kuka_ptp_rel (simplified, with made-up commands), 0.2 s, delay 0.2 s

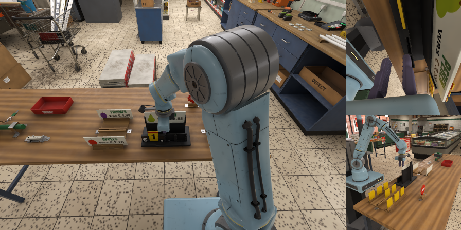R joints -39 21 -12 116 -6 50 100, 434 210 1010, 1 1 -100, 100 0 1, 22. Torso joints 532. Camera 20 183 1519, 69 -2 -73, -2 -100 0

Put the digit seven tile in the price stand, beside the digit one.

PTP_REL {A1 5.43, A2 -0.36, A3 -1.39, A4 -0.57, A5 -0.21, A6 1.28, A7 -7.23}
